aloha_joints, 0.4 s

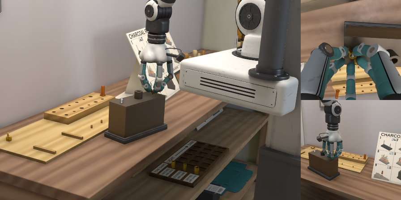R joints 9 25 127 0 27 -48, 462 -67 141, 0 0 -100, 78 62 0, 24, tips 0 -20 147, 19 -7 147, 12 17 147, -12 16 147, -19 -6 147. Torso joints 745. Base. Camera -531 1188 580, 60 -75 -29, -77 -64 6
[0.166, 0.441, 2.222, -0.008, 0.479, -0.829, 0.15, 0.000, -0.020, 0.147, 0.019, -0.007, 0.147, 0.012, 0.017, 0.147, -0.012, 0.016, 0.147, -0.019, -0.006, 0.147, 0.745, 0.000, 0.000, 0.000]

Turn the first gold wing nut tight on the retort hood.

[0.176, 0.440, 2.228, -0.003, 0.478, 0.008, 0.15, 0.000, -0.020, 0.147, 0.019, -0.007, 0.147, 0.010, 0.016, 0.147, -0.012, 0.015, 0.146, -0.019, -0.006, 0.147, 0.745, 0.000, 0.000, 0.000]
